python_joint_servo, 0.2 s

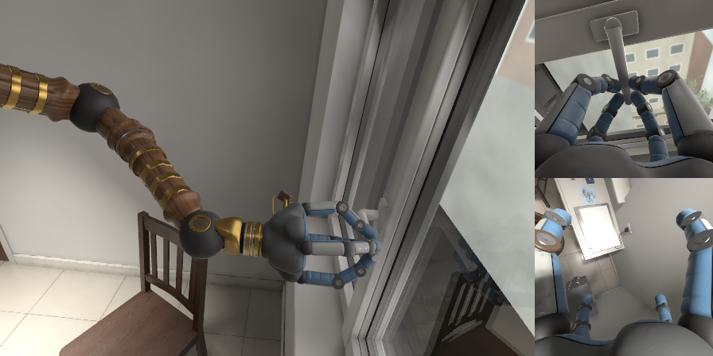R joints 92 59 -47 128 96 -105 85, 491 -480 1650, 47 37 -80, 56 -83 -6, 195, tips 0 -110 179, 109 0 179, 0 109 179, -109 0 179. L joints 59 67 -108 97 -41 -47 -35, 915 313 1464, 100 0 2, -2 57 82, 18, tips 0 23 177, 16 -1 175, -3 -15 174, -21 8 176. Torso joints 784. Camera 745 -100 1823, -2 86 -50, 100 7 7
right.servo_j([1.598, 1.036, -0.816, 2.232, 1.676, -1.836, 1.484])
right.gripper.move(0.195)
right.move_thumb(0.000, -0.110, 0.179)
right.move_index(0.109, 0.000, 0.179)
right.move_middle(0.000, 0.109, 0.179)
right.move_ring(-0.109, 0.000, 0.179)
left.servo_j([1.028, 1.164, -1.885, 1.688, -0.714, -0.817, -0.617])
left.gripper.move(0.018)
left.move_thumb(0.000, 0.023, 0.177)
left.move_index(0.016, -0.001, 0.175)
left.move_middle(-0.003, -0.015, 0.174)
left.move_ring(-0.021, 0.008, 0.176)
torso.move(0.784)

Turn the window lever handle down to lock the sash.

right.servo_j([1.589, 1.042, -0.818, 2.228, 1.673, -1.833, 1.490])
left.servo_j([1.009, 1.185, -1.939, 1.645, -0.731, -0.828, -0.692])
left.gripper.move(0.001)
left.move_thumb(0.000, 0.004, 0.166)
left.move_index(-0.005, 0.000, 0.160)
left.move_middle(0.000, 0.004, 0.161)
left.move_ring(0.005, 0.000, 0.160)
torso.move(0.782)
